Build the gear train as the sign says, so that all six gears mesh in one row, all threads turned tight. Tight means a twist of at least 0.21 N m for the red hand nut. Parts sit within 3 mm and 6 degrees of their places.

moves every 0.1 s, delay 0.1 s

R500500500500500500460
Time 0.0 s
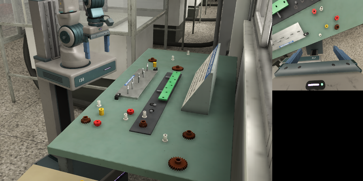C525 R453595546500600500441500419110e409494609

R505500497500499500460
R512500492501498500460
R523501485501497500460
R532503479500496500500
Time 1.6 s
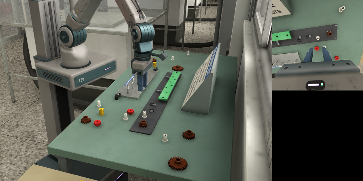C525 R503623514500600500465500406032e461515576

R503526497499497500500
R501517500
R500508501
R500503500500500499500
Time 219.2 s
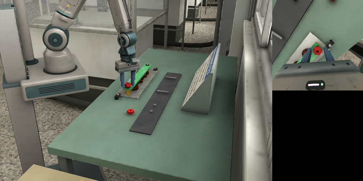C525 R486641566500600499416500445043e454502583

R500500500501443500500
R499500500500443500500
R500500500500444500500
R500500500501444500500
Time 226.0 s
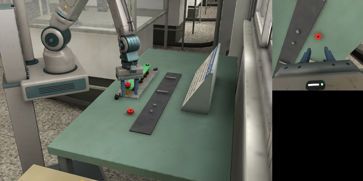C525 R489637529500600500406499467046e456505567

R501522482500485500500
R501520490500488500500
R501515496500493500500
R500510499
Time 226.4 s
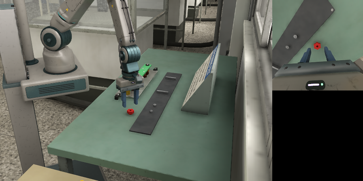C525 R489646522499600500414499449046e461510557

R500505500
R499502501500500499500
R500500500
hold
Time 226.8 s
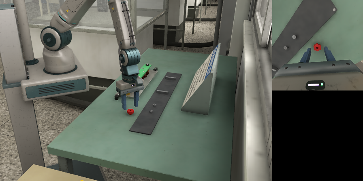C525 R489647522500600500415500448046e463512555

hold
hold
R500509500
R500517500500501500500
R501518500
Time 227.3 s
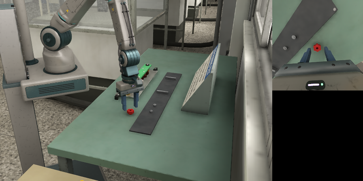C525 R489650522500600500415500448046e463512554

R501512500
R500506500500500500500
hold
hold
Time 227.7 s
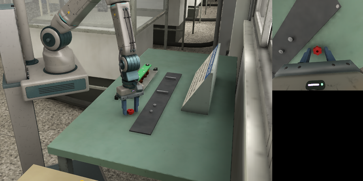C525 R490654522500600500414500449046e466516551

R499500500500500500460
R499500500500500500460
R500500500500500500460
R500500500500500500490
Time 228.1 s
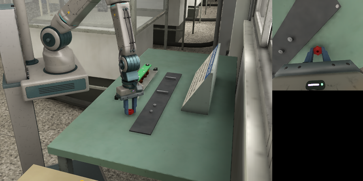C525 R490654522500600500414500449027e466516551

R500500500500500500490
R500500500500500500490
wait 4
R500493500500499500500
R500486501500496500500
R500481502500491500500
R501481504500486500500
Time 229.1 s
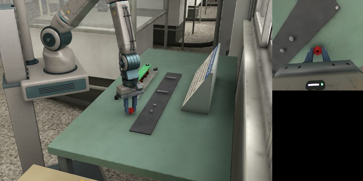C525 R490652522500600500415500447027e464514552

R502481506500482500500
R502481510500480500500
R502481514500480500500
R503482516500480500500
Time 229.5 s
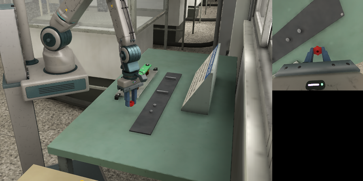C525 R490644524500600500430500429027e459509556

R503484517500480501500
R504486518500479501500
R504489520500479500500
R504490521501479500500
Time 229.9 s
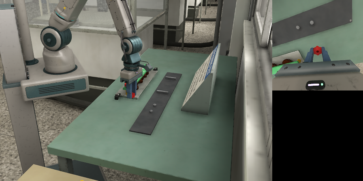C525 R491637531500600499453499412027e454504560

R504491522501480500500
R504492522500480500500
R504494522500480500500
R504495523500479500500
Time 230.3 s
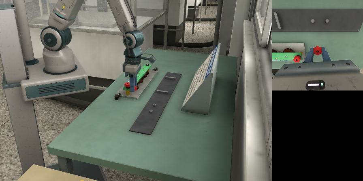C525 R493633540500600500481500402027e451501563

R504496523501479500500
R505497523501480500500
R504498522500480500500
R504499523500480500500
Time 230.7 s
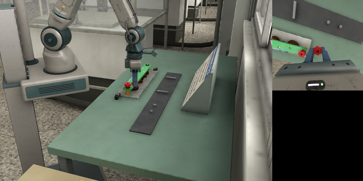C525 R495632549500600500510500400027e449500566

R504500524500479500500
R504500523500479500500
R504500523500479500500
R504500523501480500500
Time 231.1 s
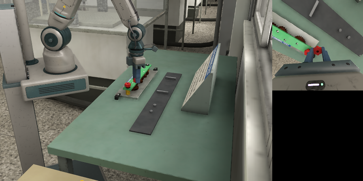C525 R496632559500600500538500408027e449500569

R505500524501480500500
R505500523500480500500
R504500523500479500500
R504500523500479500500
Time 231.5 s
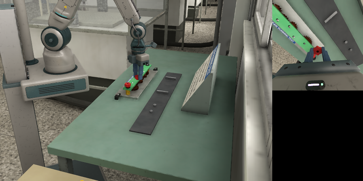C525 R498632568500600500563500422027e450500571

R504500523500480500500
R504500523500480500500
R504500524501479500500
R505500523501479500500
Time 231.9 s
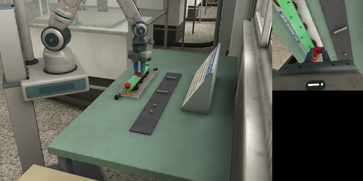C525 R500632578500600499583500444027e451501573

R505500523500480500500
R504500523500480500500
R504500523500479500500e504502509
R504500523501479500500
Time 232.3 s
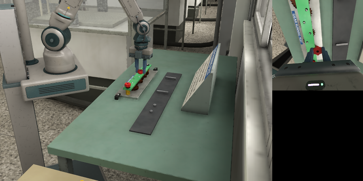C525 R502632587500600500595500470027e452502575

R504500523501480500500
R504500523500480500500
R504500523500479500500
R504500524500479500500
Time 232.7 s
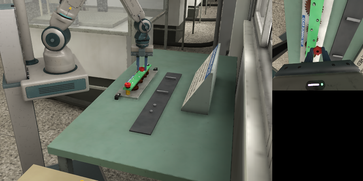C525 R503632596500600500600500499027e454503578

R505500523501480500500
R505500523501480500500
R504500523500479500500
R504500524500479499500
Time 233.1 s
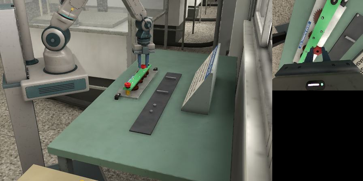C525 R505632606499600500596501528027e457505580

R504500523500480499500
R504500523501480500500
R504500523500479500500
R505500523500479500500
